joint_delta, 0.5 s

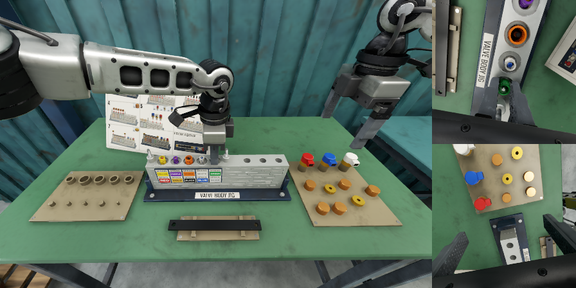R joints 123 68 -107 104 -74 100 -46, 401 -337 227, 0 0 -100, -99 13 0, 110. L joints 106 1 -108 77 -70 77 -26, 447 -51 123, 0 0 -100, 99 -12 0, 16. Torso joints 438. Base. Head -8 40. Camera 124 -11 441, 76 -10 -64, -13 -99 0

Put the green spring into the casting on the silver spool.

R500502502503501501501500 L501501498506495495505514
